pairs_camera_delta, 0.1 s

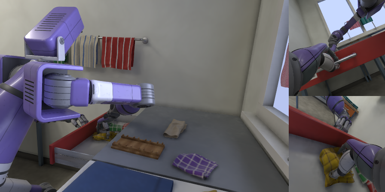R -247 233 1109, -6 98 21, -77 -18 61, 48, tips 15 4 124, 15 90 125, 6 44 74, -10 40 66. L -373 202 1134, 60 74 -31, -66 67 32, 0, tips 14 -45 123, 21 -55 125, 4 -51 123, -12 -48 120. Base. Camera 1157, 6 -98 -21

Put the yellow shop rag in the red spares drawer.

R: position x=+0 y=+1 z=+0 rotation rx=+0.0 ry=+0.2 rz=+0.0 grip=+9 thumb thumb_x=-1 thumb_y=-9 thumb_z=-1 index index_x=+0 index_y=+7 index_z=+0 middle middle_x=+0 middle_y=+0 middle_z=+0 ring ring_x=+0 ring_y=+0 ring_z=+0 | L: position x=+0 y=-1 z=+0 rotation rx=+0.1 ry=+0.1 rz=+0.0 thumb thumb_x=+2 thumb_y=-16 thumb_z=-7 index index_x=-1 index_y=+9 index_z=-3 middle middle_x=+1 middle_y=+2 middle_z=+0 ring ring_x=+0 ring_y=+0 ring_z=+0 | base forward=+0 left=+0 turn_left=+0.0
